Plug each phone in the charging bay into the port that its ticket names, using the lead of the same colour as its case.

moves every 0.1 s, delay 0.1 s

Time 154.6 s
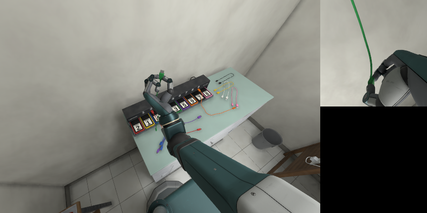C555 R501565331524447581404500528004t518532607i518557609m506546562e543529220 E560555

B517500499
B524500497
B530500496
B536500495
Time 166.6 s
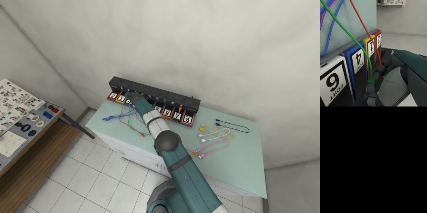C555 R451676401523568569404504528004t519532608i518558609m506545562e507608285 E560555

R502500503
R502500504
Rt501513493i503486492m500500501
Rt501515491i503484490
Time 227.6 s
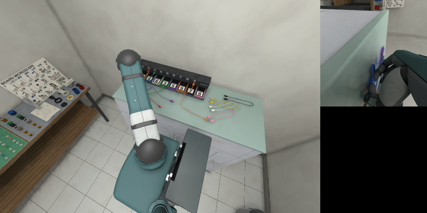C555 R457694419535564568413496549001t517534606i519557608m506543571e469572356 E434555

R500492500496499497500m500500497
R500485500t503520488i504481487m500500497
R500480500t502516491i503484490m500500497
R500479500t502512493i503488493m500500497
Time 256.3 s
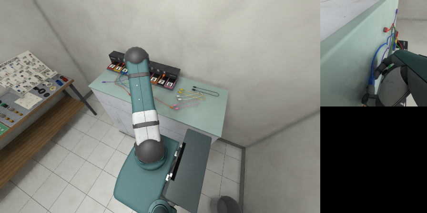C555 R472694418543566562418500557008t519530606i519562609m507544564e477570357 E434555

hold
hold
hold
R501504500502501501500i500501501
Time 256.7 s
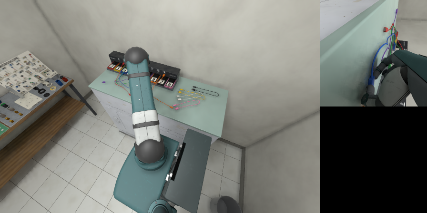C555 R472694418543566562418500557008t519530606i519562609m507544564e477570357 E434555

R501504499503501502500t499505500i499500500m500500511
R501504499502501502500t499503499i499496498m500500510
Rt501511495i501488493m500500505
Rt503517491i504481488m500500497
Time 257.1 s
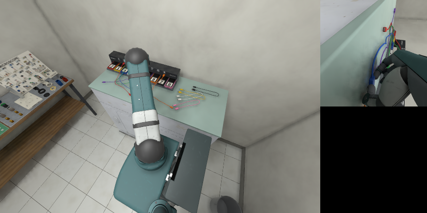C555 R472695418542565564419496558005t517532606i518561608m507543573e477571358 E434555

R501501501t504519490i504482489
R500497501498499498500t504520490i504481489m500500497
R500491501497499497500t504520489m500500497
R500485501t503518489i504483490m500500497
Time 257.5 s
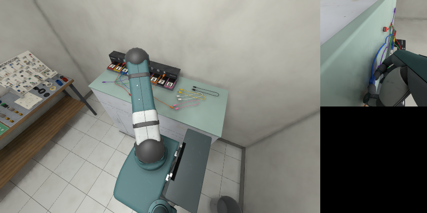C555 R472694418543565563418499557004t518532607i518559608m507543569e478569356 E434555

R500480500499500500500t502515491i503487492m500500497
R500479500t501511494i502490495m500500497
R500481500t501509495i502492496m500500497
R500488500m500501498
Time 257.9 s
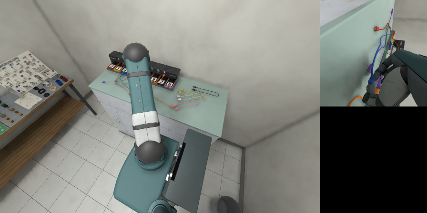C555 R472686418543566562418500557004t518532607i518559608m507543565e478561351 E434555

hold
hold
hold
R493497512500499500500
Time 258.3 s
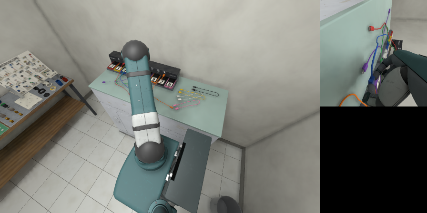C555 R472684418543566562418500557004t518532607i519559608m507544563e479561350 E434555

R485495524500498500500
R478492536500497499500
R473491542501496499500
R470490545501496500500t501511493i501490494m500501499
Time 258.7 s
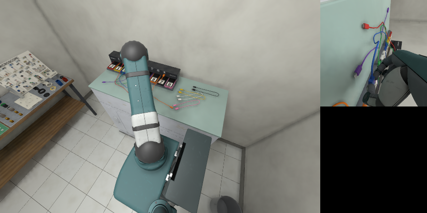C555 R466681430541565563416500554004t518533607i519559608m507544563e476562351 E434555

R470489546500496500500t501513492i501488493
R470489546500497500500t501515491i502486492
R469489545501497500500t501517489i503484491
R469490545501497500500t502519488i504483489
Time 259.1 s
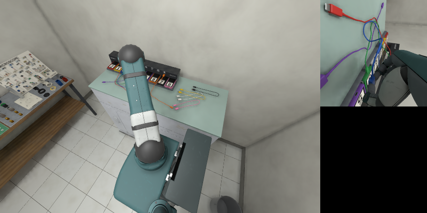C555 R454677450538565565414501550004t518533607i519559608m507545562e472568354 E434555

R469489545501497500500t503520487i503482488
R469489545501497500500t503520487
R471490545501497500500
R477495541
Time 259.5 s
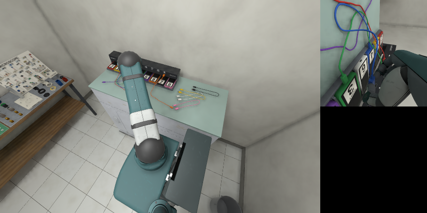C555 R441672469536564568412501547004t518533607i518559608m507545562e468580359 E434555

R485501535
R495506527501500500500
R502509520501501500500
R505509514
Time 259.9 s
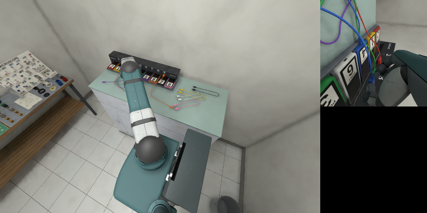C555 R437673483536564568411501546004t518533606i518559608m507545562e467593364 E434555

R504508509501501500500t501518488i503483490
R502504505t501516490i503485492
Rt501512492i502488494m500500499
Rt501508495i501492496
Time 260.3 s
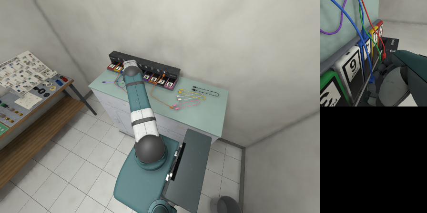C555 R439676487537563568412501547003t518534606i519559608m507545562e467597365 E434555

hold
Rm500500501
R501501502500501502500
R502501505500502503500
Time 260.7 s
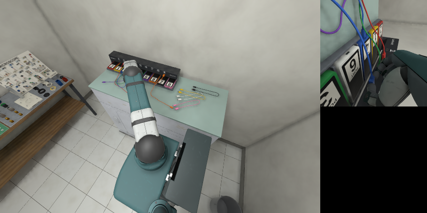C555 R439676487537563568412500547004t518534606i520559608m507545562e467598365 E434555

R503501506500502502500
R503500505500501501500
R502499505
R501500504
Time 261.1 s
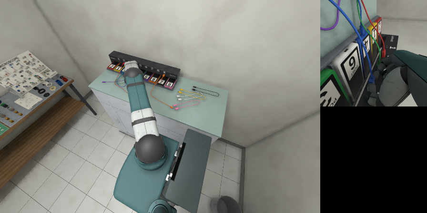C555 R440676489537565567413498550004t518534606i520560608m507545562e468601366 E434555

R501501504
R501500503500500500500
R501500503t501510494i500489495
Rt502512492i501487493
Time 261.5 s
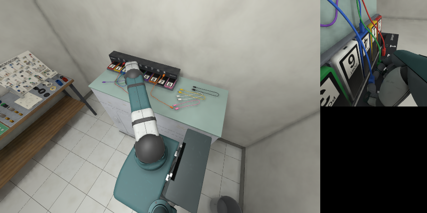C555 R440676490537565567413498550004t518534606i520560608m507545562e468602366 E434555

Rt502514491i502485492
Rt501517490i503484491
Rt501519488i503481489
R502501501
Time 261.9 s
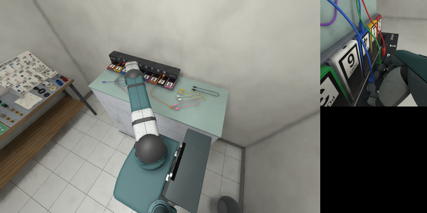C555 R440676491537564567413498550004t518533606i519560608m507545562e468602366 E434555

R503501501500501500500
R505501500t502518488i503482489
R506500500
R506501501
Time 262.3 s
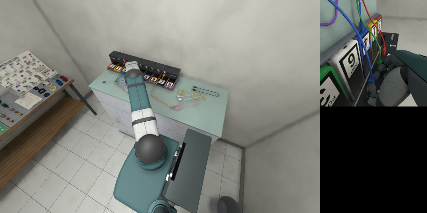C555 R441676490537564567413498550004t518534606i519560608m507545562e469602366 E434555

R506501503
R507501504
R508501506500501501500
R508502507
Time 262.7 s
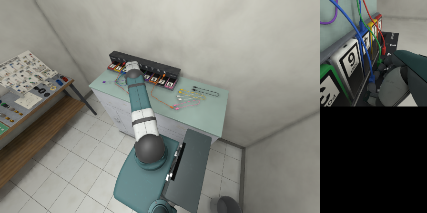C555 R442676491538564567414498550004t519535605i519561609m507545562e469603367 E434555

R507502506500501500500t501516490
R507502506
R507501506
R506501505
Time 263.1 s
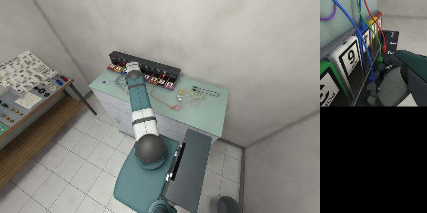C555 R443676493538564567414498551003t519535604i519562609m507545562e470605367 E434555

R505501504
hold
Rt500515492i503480488
R505502503
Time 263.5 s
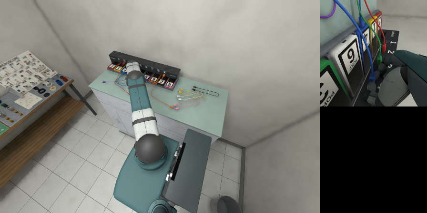C555 R443676493538564567414498551003t520535604i519561609m507545562e470605367 E434555

R504502502
R504502500t500512494i502484491
Rt500504498i501494497
Rt500499500i498501500
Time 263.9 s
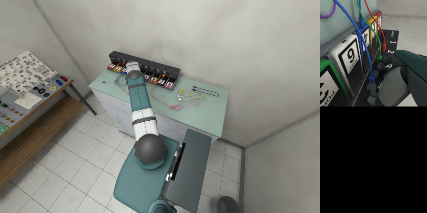C555 R442676492538564567414498551003t519535604i523561609m507545562e469604367 E434555

Rt500496501i496503500
Rt501494501i499505500
R502500501t500494502i499505500m500499505
Rt499497501i498504500m500498507
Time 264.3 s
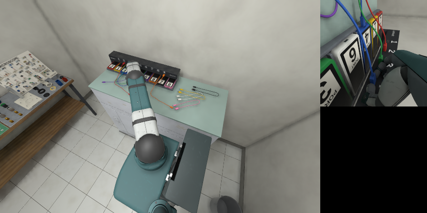C555 R443677492538565566414498551010t519530605i519565608m507545564e469604367 E434555

R500499501t498498501m500498507
R500498500500500500500t498497500i497504499m499500506
R500494497m499500505
R498490493i498503500
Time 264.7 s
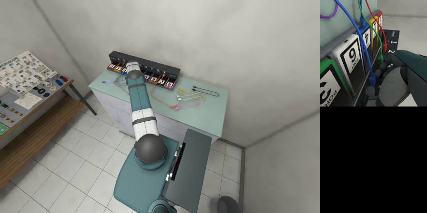C555 R443676491538564567414498551015t517526606i517569607m506543573e469603366 E434555

R495485488500499500500i499500500
R494480485499499501500i500499500
R499480479498502503500i500498500
R508484474496505507500
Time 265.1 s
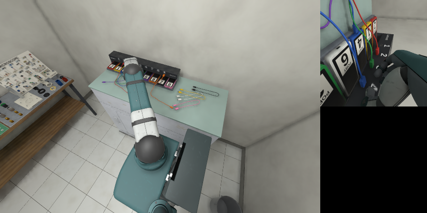C555 R441669485536566566414496551015t517526606i517569607m506543574e469590363 E434555

R522494466492511513500
R534504460489517518500
R540508458488520521500
R541509457488522521500
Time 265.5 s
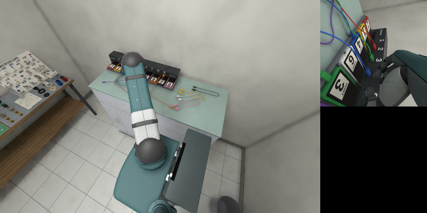C555 R452669469531581549429485569015t517526606i517568607m506543574e474573358 E434555

R541510457488523521500
R541510457489523521500
R542510458490524520500
R541510458491524520500
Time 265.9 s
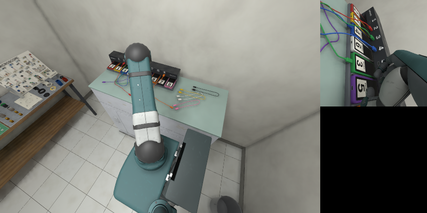C555 R468673449517594528461480590015t517526606i517568607m506543574e482562352 E434555

R540510458491525520500
R540510459492526519500
R540510459492526518500
R539510459493526518500
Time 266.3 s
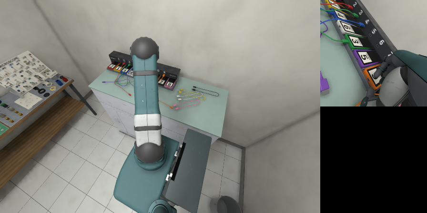C555 R483677431497599515502485599015t517526606i517568607m506543574e489556347 E434555

R538509460494527518500
R537509462495526517500
R530508469496522513500
R523506477497516509500
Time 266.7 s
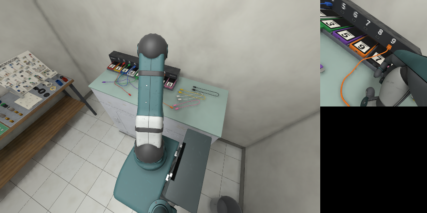C555 R496681416478597513540496592015t517526606i517568607m506543574e496552343 E434555

R513503488498509505500
hold
R502501500
hold
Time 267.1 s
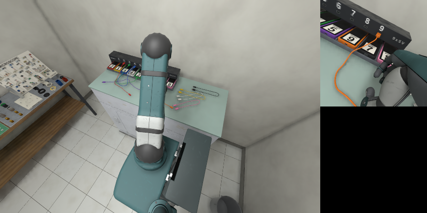C555 R499682412475596514547500588015t517526606i517568607m506543574e498552343 E434555

hold
hold
B504500500
B516500499
B532500499
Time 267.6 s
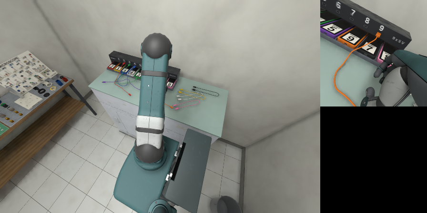C555 R499682413474596514547500588015t517526606i517568607m506543574e496552344 E434555

B545500499
B552500499
B552500498
B546500498
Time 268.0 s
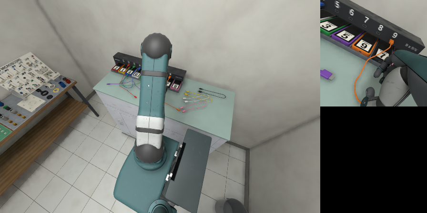C555 R499682412475596513547500588015t517526606i517568607m506543574e496552344 E434555

B534500498
B518500499
hold
hold
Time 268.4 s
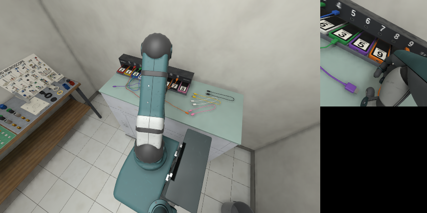C555 R500682412475596513547500588015t517526606i517568607m506543574e499552342 E434555

hold
hold
hold
hold
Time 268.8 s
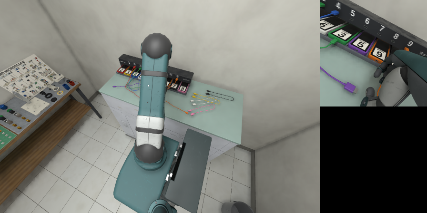C555 R499682412475596513547500588015t517526606i517568607m506543574e498552343 E434555

R493507503501500501500
R484515507501499502500
R479521510501499503500
R479523510502499503500
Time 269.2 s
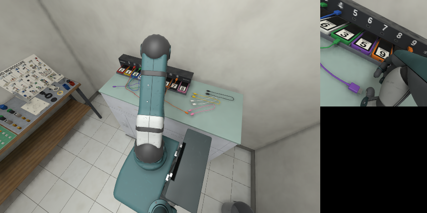C555 R495686414473595514546500589015t517526606i517568607m506543574e496556347 E434555

R486522505
R494519502
R498515500
R499510500500500500500t501504500i501495500
